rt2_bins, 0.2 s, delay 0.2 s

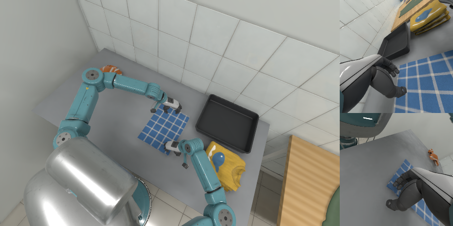R 463 -7 812, 5 -12 -99, -37 92 -13, 43, tips 15 18 124, 22 77 126, 4 76 126. L 604 178 868, 2 -2 -100, -81 59 -3, 43, tips 15 -18 124, 21 -76 125, 4 -75 125. Base. Camera 259 -126 1692, 35 32 -88, 77 -64 7

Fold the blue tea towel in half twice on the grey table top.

0 128 129 133 126 129 128 142 128 128 128 128 128 128 128 127 128 128 128 128 128 128 128 141 128 128 128 128 128 128 128 128 128 128 128 128
